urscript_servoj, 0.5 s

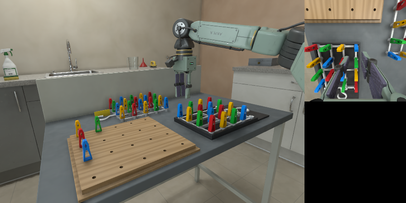R joints 40 105 -79 81 -77 103 -69, 789 18 126, 1 -1 -100, 92 39 1, 33. Torso joints 545. Camera 146 228 281, 96 -11 -27, -13 -99 -4
servoj([0.7039, 1.8305, -1.3735, 1.4170, -1.3475, 1.7974, -1.2046])
rq_move(184)
set_torso([0.545])

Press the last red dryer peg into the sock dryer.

servoj([0.5669, 1.8548, -1.3656, 1.5677, -1.2842, 1.7663, -0.9098])
